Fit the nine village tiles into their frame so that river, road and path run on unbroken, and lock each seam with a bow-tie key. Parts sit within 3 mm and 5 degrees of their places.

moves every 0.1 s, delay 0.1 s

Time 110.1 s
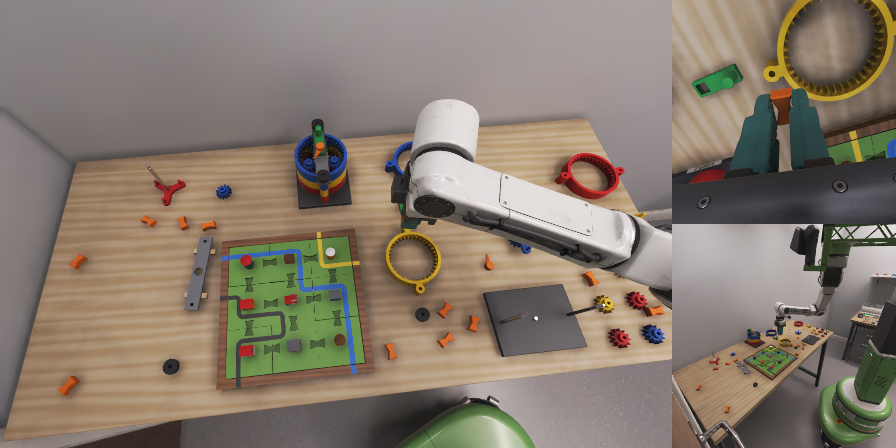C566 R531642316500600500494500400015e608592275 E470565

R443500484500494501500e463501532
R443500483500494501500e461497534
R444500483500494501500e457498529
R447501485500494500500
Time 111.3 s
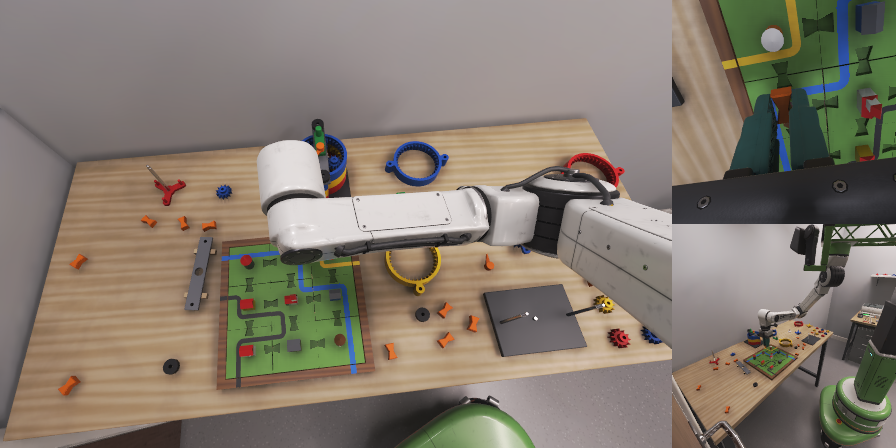C566 R486644303500600500511500401015e572593296 E470565

R503515500
R502522501
R501524501
R501520500
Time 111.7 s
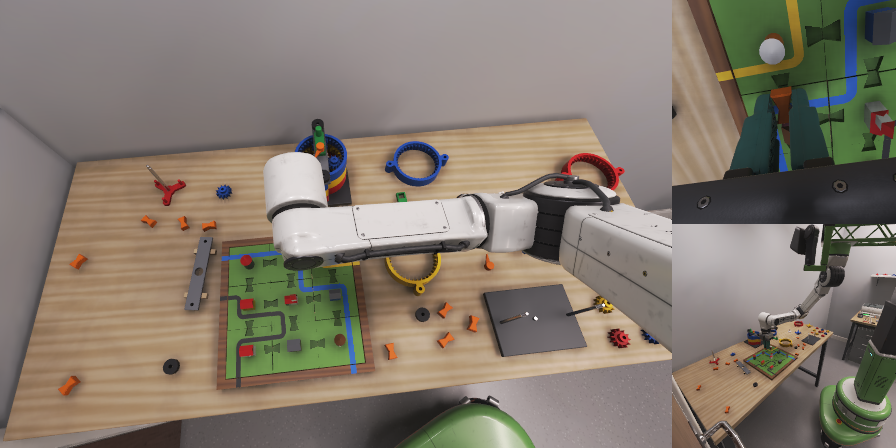C566 R487651303500600500511500401015e572595294 E470565

R501513500
R500508500
R500506500
hold
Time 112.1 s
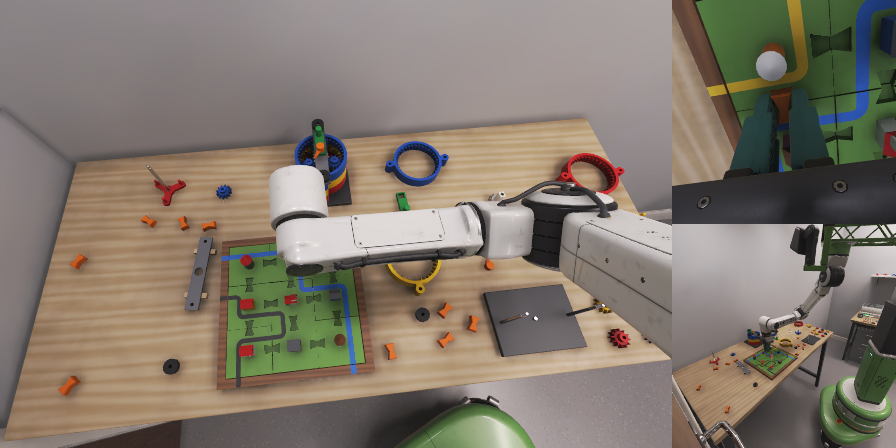C566 R487656303500600500511500401015e572596293 E470565

hold
R500502500500500499510
R500502500500500499509
hold
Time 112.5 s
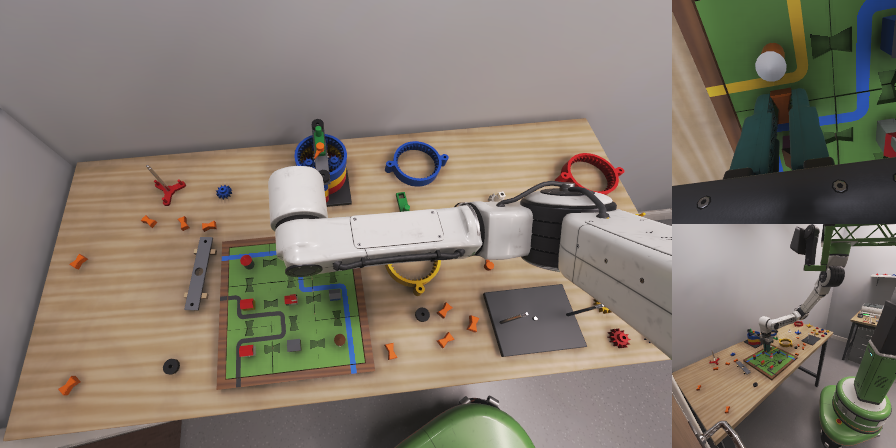C566 R487657303500600500511500401015e572596293 E470565

hold
hold
hold
R500493500
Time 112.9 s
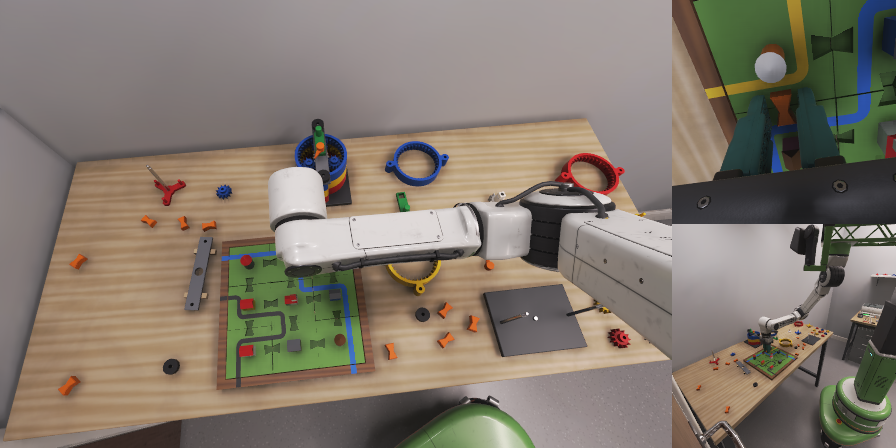C566 R487657303500600500511500401024e572596293 E470565

R501483500
R505472499
R512462499e512490508
R523462499
